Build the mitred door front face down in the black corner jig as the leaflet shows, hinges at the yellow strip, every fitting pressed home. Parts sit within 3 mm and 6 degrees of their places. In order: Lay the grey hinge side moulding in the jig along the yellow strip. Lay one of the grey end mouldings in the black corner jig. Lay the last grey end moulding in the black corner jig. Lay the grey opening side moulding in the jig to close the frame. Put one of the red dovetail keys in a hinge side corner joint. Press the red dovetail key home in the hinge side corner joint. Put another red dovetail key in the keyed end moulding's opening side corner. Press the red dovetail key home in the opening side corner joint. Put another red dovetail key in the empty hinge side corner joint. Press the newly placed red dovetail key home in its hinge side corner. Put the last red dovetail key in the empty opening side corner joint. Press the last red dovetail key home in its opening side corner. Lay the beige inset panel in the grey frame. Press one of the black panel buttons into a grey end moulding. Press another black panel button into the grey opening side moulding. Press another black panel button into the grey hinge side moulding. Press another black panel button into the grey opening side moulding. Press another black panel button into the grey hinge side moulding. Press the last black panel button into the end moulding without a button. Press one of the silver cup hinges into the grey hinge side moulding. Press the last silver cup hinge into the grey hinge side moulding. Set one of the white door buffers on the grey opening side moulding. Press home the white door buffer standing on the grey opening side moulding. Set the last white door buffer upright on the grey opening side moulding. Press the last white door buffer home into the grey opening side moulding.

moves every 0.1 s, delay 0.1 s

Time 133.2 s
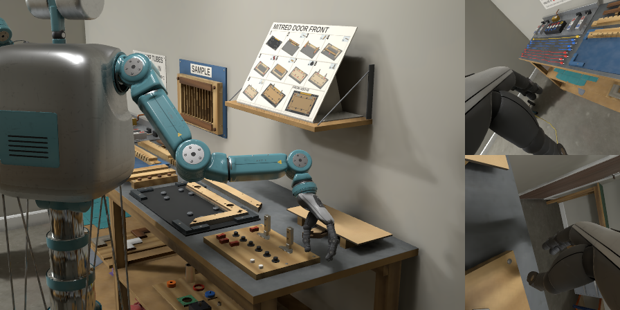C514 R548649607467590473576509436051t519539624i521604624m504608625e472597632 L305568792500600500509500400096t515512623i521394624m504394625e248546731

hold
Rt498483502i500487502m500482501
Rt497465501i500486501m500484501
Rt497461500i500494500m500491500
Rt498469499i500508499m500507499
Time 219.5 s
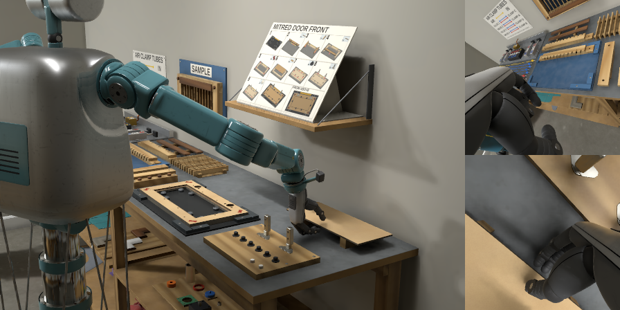C514 R561653658570558542450582471022t515528625i521565626m504565625e502576595 L346579768500600500482500402021t516478606i517428608m507456574e274554724

R508500505
hold
hold
R499500500
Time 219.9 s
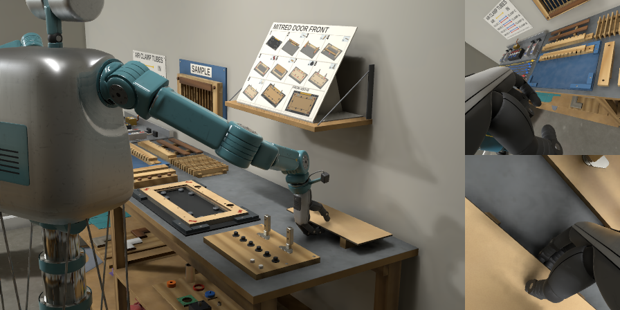C514 R564653660570558542450582471022t515528625i521565626m504565625e502578598 L346579768500600500482500402021t516478606i517428608m507456574e274554724

hold
Rt500506500i500495500m500495500
hold
Rt500506500i500494500m500495500
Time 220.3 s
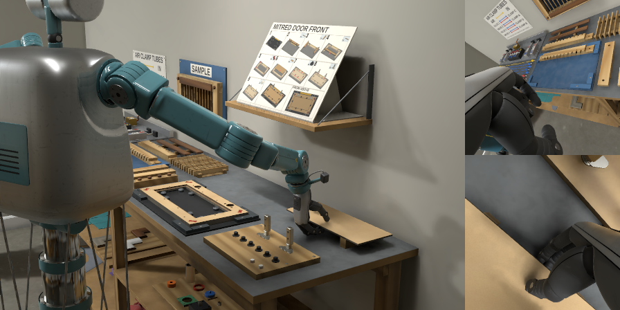C514 R564653660570558542450582471018t515530625i521563626m504563625e502578598 L346579768500600500482500402021t516478606i517428608m507456574e274554724

Rt500505500i500494500m500495500
Rt500505500i500494500m500495500
Rt500505500i500494500m500495500
Rt500501500i500499500m500495500
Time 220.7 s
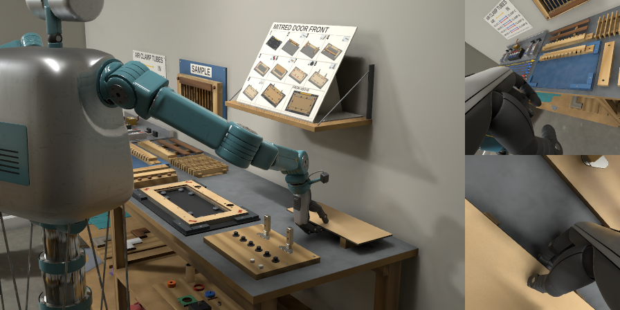C514 R564653660570558542450582471007t515535625i521557626m504557626e502578598 L346579768500600500482500402021t516478606i517428608m507456574e274554724

Rt500504499i500496499m500499500
Rt502518493i499488495m500496497
Rt503532486i499479491m500492495
Rt505539479i498474487m500488493
hold
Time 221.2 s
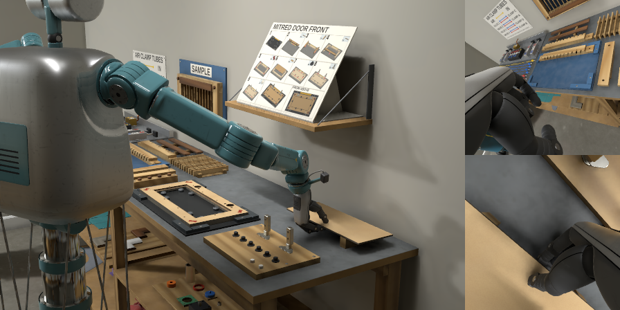C514 R564653660571557542450582471003t515537625i519555625m504555625e502578598 L346579768500600500482500402021t516478606i517428608m507456574e274554724

Rm501489494
hold
hold
hold
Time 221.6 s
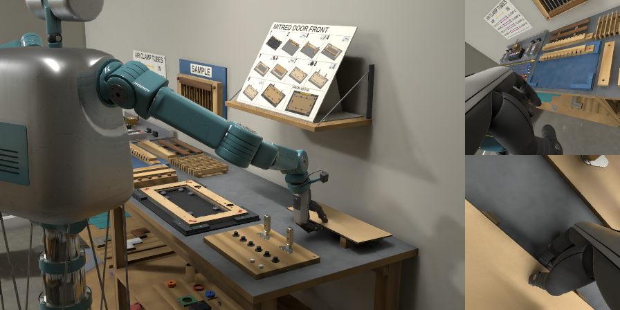C514 R564653660571557542451582472001t515539624i521554625m503555625e502578598 L346579768500600500482500402021t516478606i517428608m507456574e274554724

R500496498502500496500
R500490498505500491500
R499485498506500489500
R499483499507500488500
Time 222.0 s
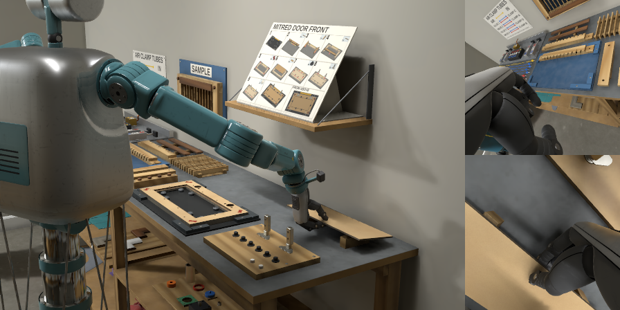C514 R565650659576548544458588476000t515540624i521553625m504554624e502576595 L346579768500600500482500402021t516478606i517428608m507456574e274554724

R499481500507500488500
R500479501508500487500
R500476500508500487500
R498476503507499489500
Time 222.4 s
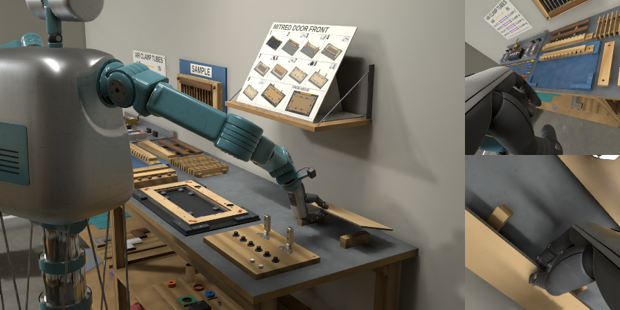C514 R565641660583529548475596486000t515539624i521552625m504553624e501572588 L346579768500600500482500402021t516478606i517428608m507456574e274554724

R490484516504499493500
R482494531
R473500540500501500500
R467500541
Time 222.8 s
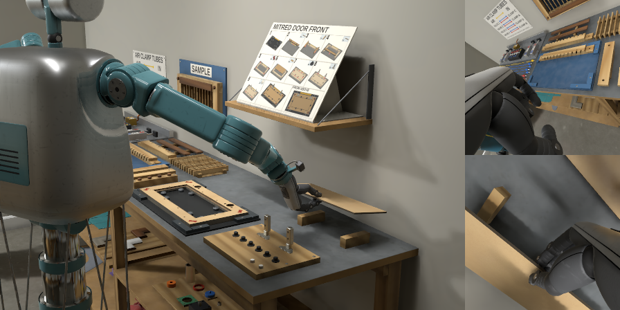C514 R559635668584520550483598490000t515539624i521552625m504553624e501572587 L346579768500600500482500402021t516478606i517428608m507456574e274554724

R461500538500500501500
R458500535500500501500
R455500532499500501500
R454500530e487527524
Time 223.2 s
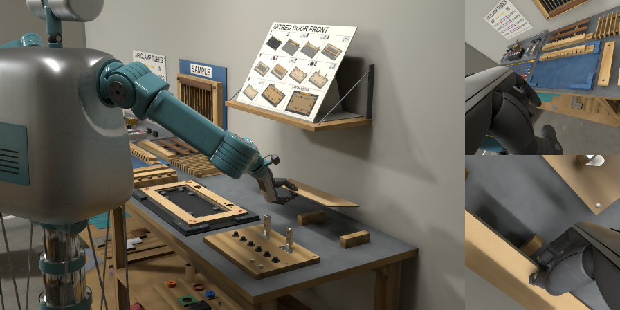C514 R543636683584522549481598489000t515539624i521552625m504553624e498584596 L346579768500600500482500402021t516478606i517428608m507456574e274554724

R454500529500500501500e485527525
R454500529500500501500
R453500529
R452500527500500501500
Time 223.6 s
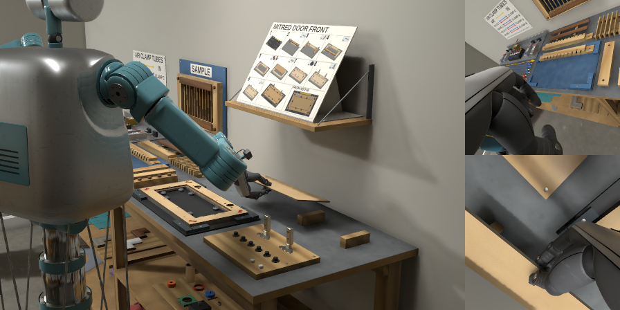C514 R523636696584523549480597488000t515539624i521552625m504553624e492595607 L346579768500600500482500402021t516478606i517428608m507456574e274554724

R451500526
R451500525499500501500
R451500525
R452500525
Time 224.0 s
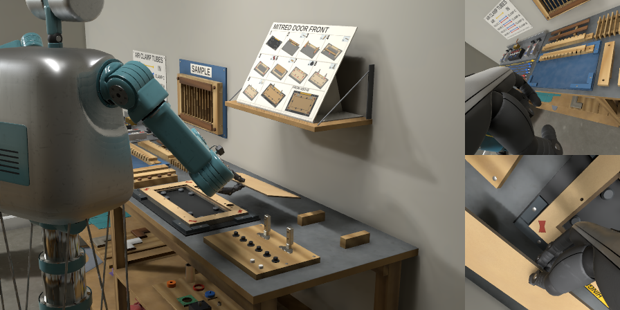C514 R503636706584525549478597487000t515539624i521552625m504553624e484603620 L346579768500600500482500402021t516478606i517428608m507456574e274554724

R451500523500501501500
R449500521
R448500518500500501500e467510527
R448500514
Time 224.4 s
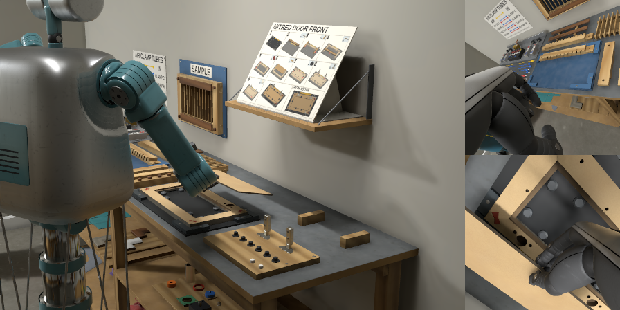C514 R482636716584526548477597487000t515539624i521552625m504553624e473608634 L346579768500600500482500402021t516478606i517428608m507456574e274554724

R449500509500500501500
R454500506
R463500504
R473501503499500501500t504536480m501491496
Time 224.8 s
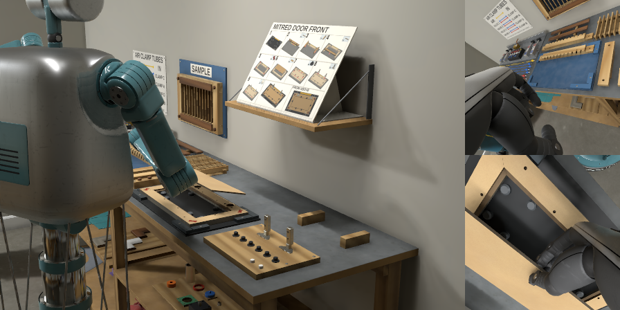C514 R462636720583527548476596487000t515539624i521552625m504553624e460611642 L346579768500600500482500402021t516478606i517428608m507456574e274554724

R486506502497500505500
R498512502495500508500
R503515502495500510500
R502515501495499510500
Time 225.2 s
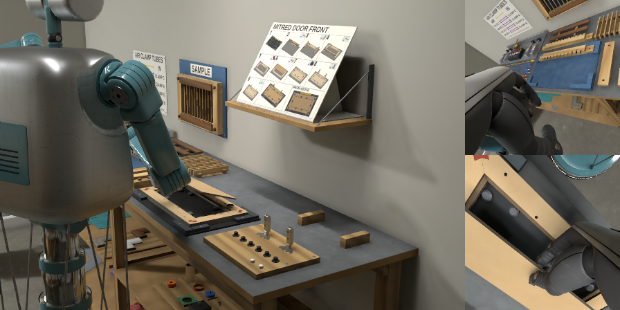C514 R457640720581536546469593482000t515539624i521552625m504554624e456611645 L346579768500600500482500402021t516478606i517428608m507456574e274554724

R499515499495499510500
R498514498495500508500
R498509499497500505500
hold
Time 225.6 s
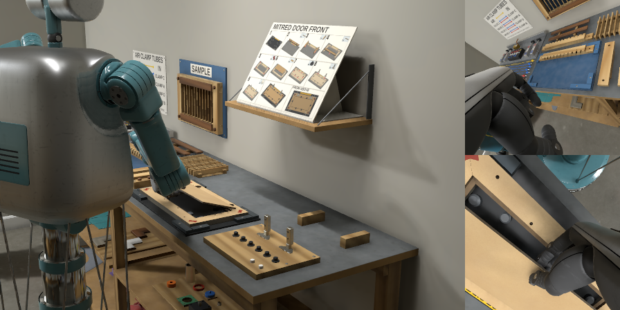C514 R456646720576549543457587476000t515539624i521553625m504554624e455611645 L346579768500600500482500402021t516478606i517428608m507456574e274554724

hold
hold
R497501499499501501500
R495502499498503501500
R494502499498503502500
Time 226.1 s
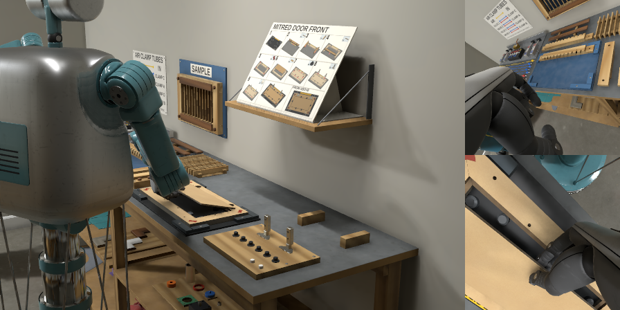C514 R455647720575551542456586475000t515540624i521553625m504554625e455611645 L346579768500600500482500402021t516478606i517428608m507456574e274554724

R494501499498502502500
R494501498498501503500
R495501497498500504500
R497502497498500504500
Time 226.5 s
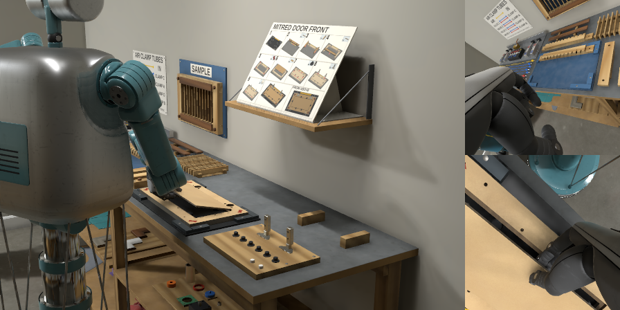C514 R453648719574554539452584474000t515540624i521553625m504554625e453611646 L346579768500600500482500402021t516478606i517428608m507456574e274554724

R500502498498500503500
R502502500498500503500
R505501501498500502500t503535481i498476486m501489494
R505502499
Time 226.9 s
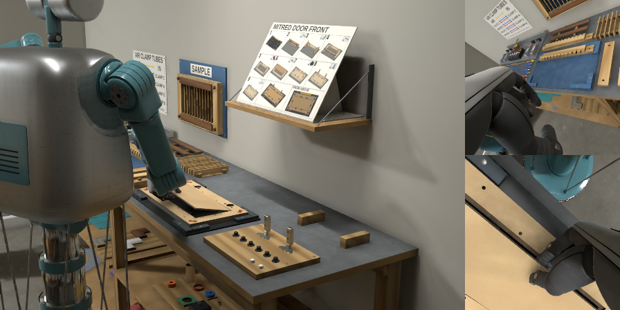C514 R453648719572559538448581472000t515540624i521554625m504554625e453611646 L346579768500600500482500402021t516478606i517428608m507456574e274554724

R503503497499500502500
R502504497498500504500
R501504499497500506500
R500503500497500505500
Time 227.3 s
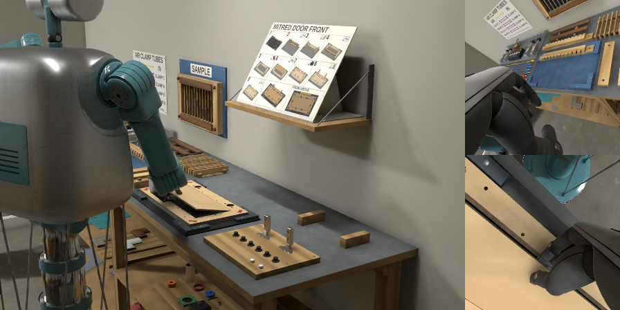C514 R454650718569562537445579471000t515541623i521554625m505555625e454611646 L346579768500600500482500402021t516478606i517428608m507456574e274554724

Rt504533482i498474487
hold
hold
R502499500498500504500t502518493i499486494m500494497e507497504
R504498501496500507500t500501500i500500499m500499500e512494507
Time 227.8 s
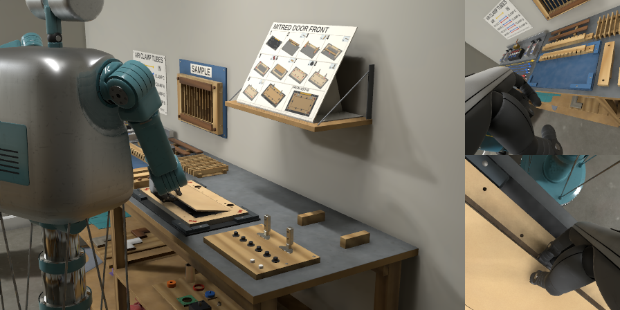C514 R453650718568564536443577470000t515541623i521555626m505555625e454611646 L346579768500600500482500402021t516478606i517428608m507456574e274554724

R505497502495500509500t500499500i500501500m500501500e514491509
R505498502495501510500t500498500i500501500m500501500e515490509
R505498502495501510500i500500499m500501499e516489509
R505498502495500510500t500498499i500500499m500502499e515489509
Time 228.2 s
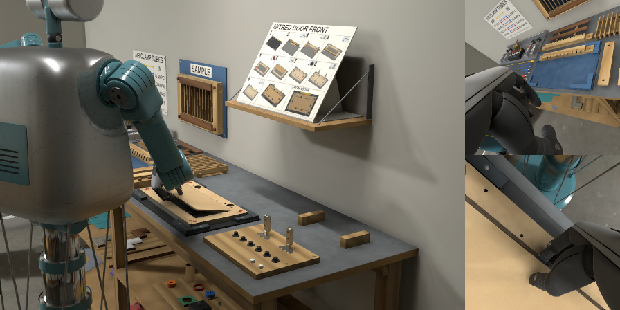C514 R454649718560573532435568466005t514538624i521559626m504558626e459608649 L346579768500600500482500402021t516478606i517428608m507456574e274554724

R505498502495500509500t500491500i499506499m500508499e512490508
R504498502496500508500t501483500i499513499m500515499e509492507
R502498501497500506500t501480500i499518498m500516499e507494505
R500499500498500505500t501488500i500516498m500510500
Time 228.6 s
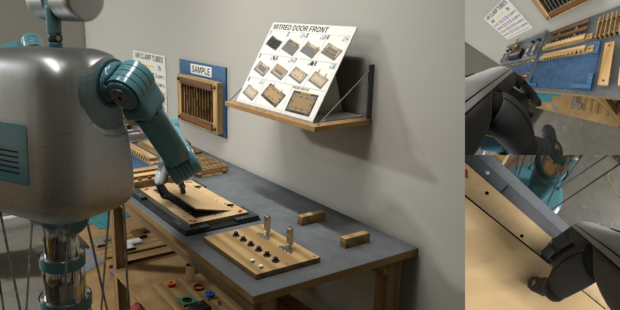C514 R455649719550582526427557461020t515530624i521565625m504565625e464604652 L346579768500600500482500402021t516478606i517428608m507456574e274554724

R498499500t500495501i500511499e506496502
R497499499t500500501i500502501m500500501e507496501
R496500498i500496502e505497500
R495500497i501494501m500498500e504498500
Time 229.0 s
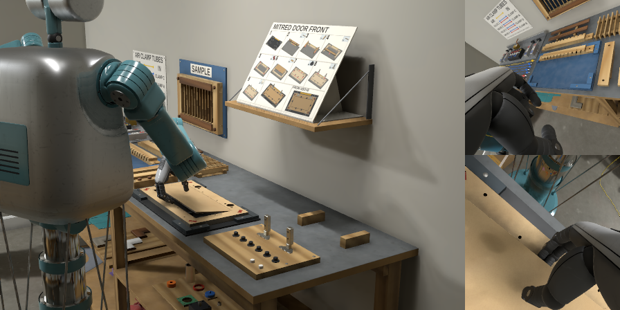C514 R455649718547585524425553460045t515518624i521580624m504576625e466603653 L346579768500600500482500402021t516478606i517428608m507456574e274554724

R494500497i501495501e504498500
R495501498e503499500
R497501498i500499500e502499500
hold
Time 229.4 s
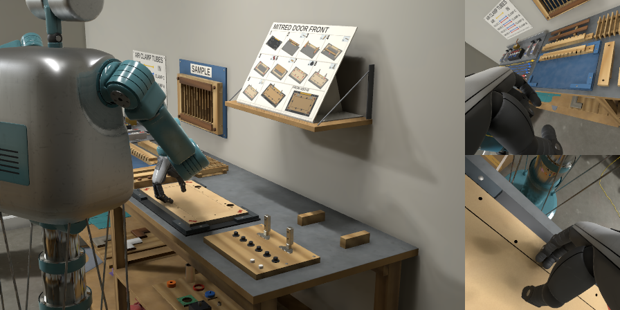C514 R452649717547585525425553460040t515519625i521574626m504574625e468602653 L346579768500600500482500402021t516478606i517428608m507456574e274554724

hold
hold
R500495500
R500489500e506494504
R500485500e511490505
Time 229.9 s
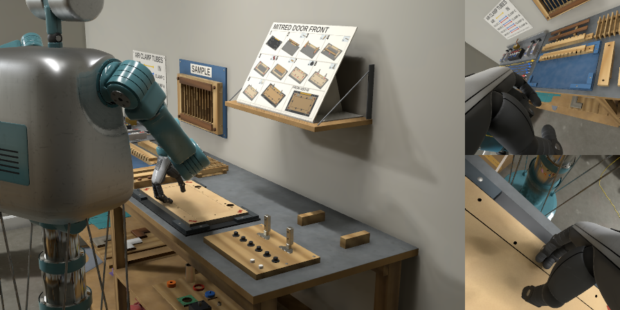C514 R452648717547585524425553460040t515519625i521574625m504574625e468602652 L346579768500600500482500402021t516478606i517428608m507456574e274554724

R500485500e512489506
R500490500m500501500e507493504
hold
hold
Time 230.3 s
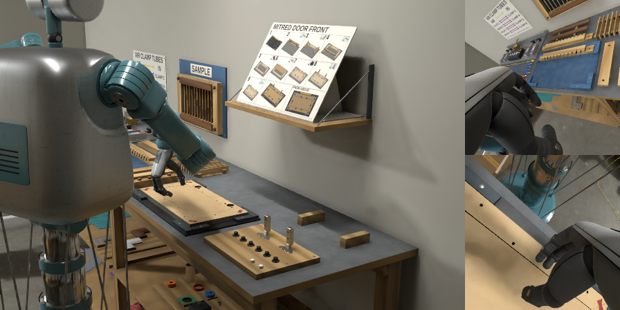C514 R452643717547585525425553461040t515519625i521574625m504574625e472598654 L346579768500600500482500402021t516478606i517428608m507456574e274554724

hold
Rt500499500i500502501m500499500
Rt500493501i499510502m500491497
Rt500482501i497521501m500477480
Rt500474499i495526498m501471460
Rt500475497i495522496m502479455
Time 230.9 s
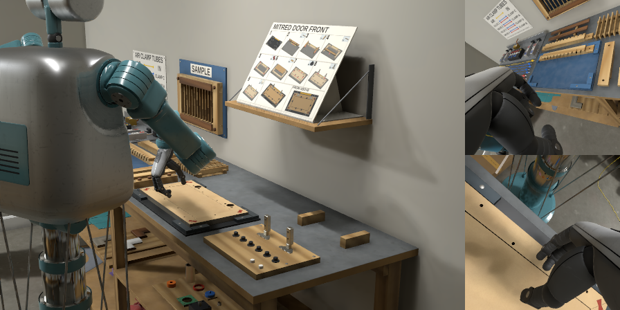C514 R452643717547585524425553460047t515512626i520584627m504565620e472598654 L346579768500600500482500402021t516478606i517428608m507456574e274554724

Rt500484497
Rm501498489
Rm500500496
Rm500500498
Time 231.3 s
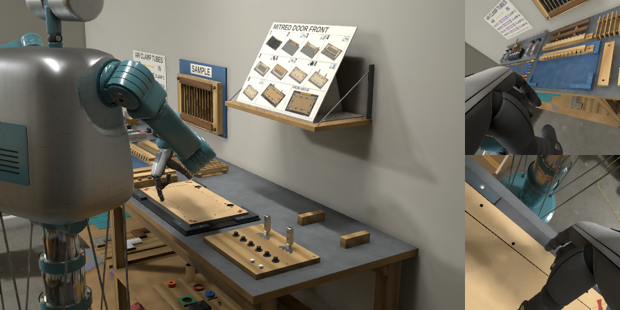C514 R452643717547585524425553460071t515489623i516605623m506544577e472598654 L346579768500600500482500402021t516478606i517428608m507456574e274554724

hold
R503500497500502500500t500509502i500489502
R510500485501507502500t500515502i500483502
R519501472502514505500t500516501i500482501
R528502459503520507500t500512500i500486500
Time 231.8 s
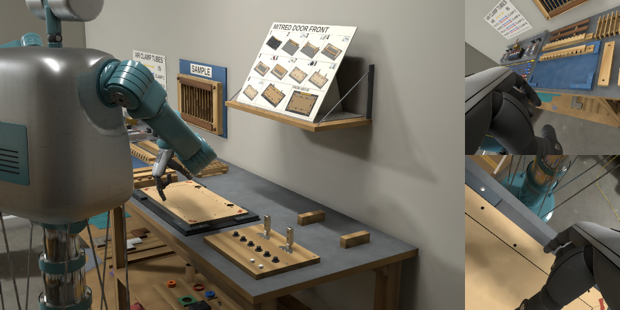C514 R454643715547585523423552464060t515495624i515596625m506544575e474599652 L346579768500600500482500402021t516478606i517428608m507456574e274554724

R534503451504524507500t500510499i500487500
R537503447504525508500t500512500i500487501
R538502446503526508500t500513500i500487500
R538502446503526508500t500512500i500488500
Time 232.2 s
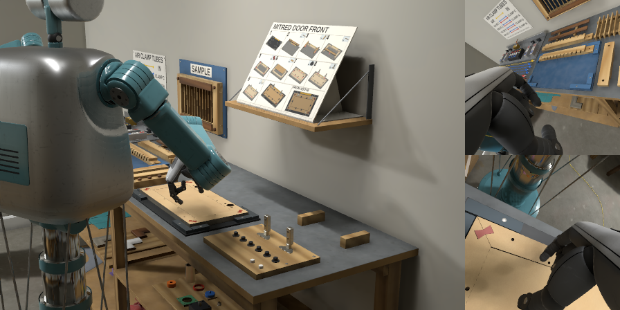C514 R467644695543589513411544494036t515510624i515578625m506544575e484602627 L346579768500600500482500402021t516478606i517428608m507456574e274554723

R537502446504526508500t500509500i500494500e511483426
R537502445504526508500t500509500i500496500e506476427
R538503445504526508500t500503500i500494499m500500499e503468430
R538503446504526508500t500499500i499499500m500500499e499463435
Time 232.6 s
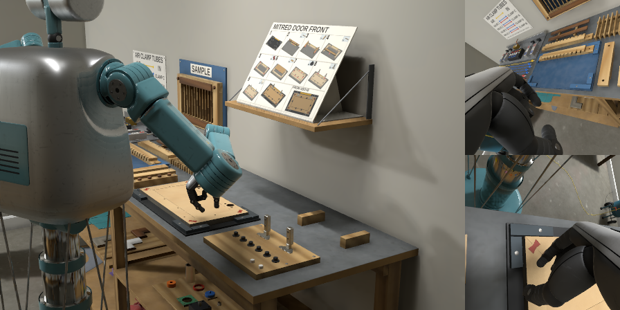C514 R482645672535594503411532531019t515522624i516569626m506544575e489595596 L346579768500600500482500402021t516478606i517428608m507456574e274554724

R538502446503526508500t500502500i499500500m501500500e491465442
R538502446503526508500t501512498i501490498m500500499e480475450
R539503445504527508500t500501500i500501500m499500500e471488458
R539503443503527508500t500501500i500501500m499500501e467497466
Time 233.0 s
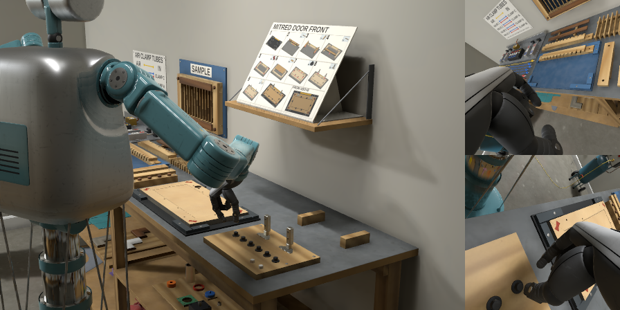C514 R498645649523597498426519564013t515526624i515565625m507544574e486581571 L346579768500600500482500402021t516478606i517428608m507456574e274554723

R539503443503526508500i499506501m500500501
R538503444503526508500
R536504445503526507500
R532504450502523507500
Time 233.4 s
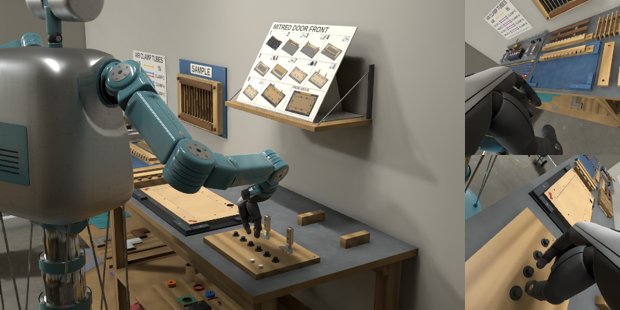C514 R514646626510599497454507588013t515527624i515566625m506544574e473581560 L346579768500600500482500402021t516478606i517428608m507456574e274554724

R527505459502519506500
R518510472501513504500
R510512483500508503500
R504508493
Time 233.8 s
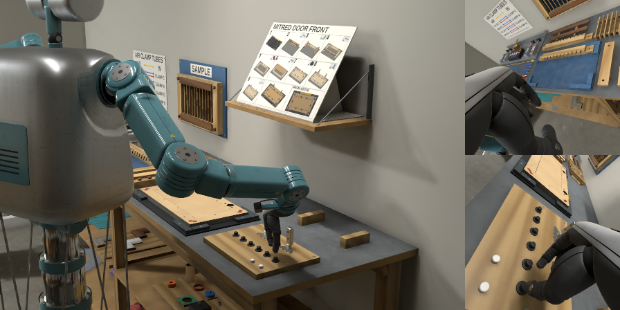C514 R525648609501600500480500598013t515527624i515566625m506544574e470583559 L346579768500600500482500402021t516478606i517428608m507456574e274554724

R501503498500501500500
hold
hold
R500508501t500501500i500499500
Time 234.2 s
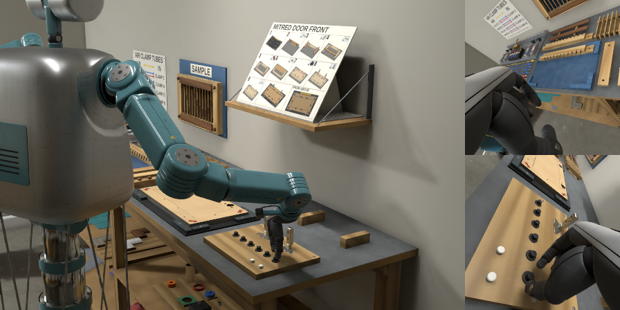C514 R526651607500600500483500599013t515527624i515566625m506544574e470584560 L346579768500600500482500402021t516478606i517428608m507456574e274554724

R500514501t500505500i500495500
R500511501
Rt500505500i500495500
R500501500t500504500i501495500
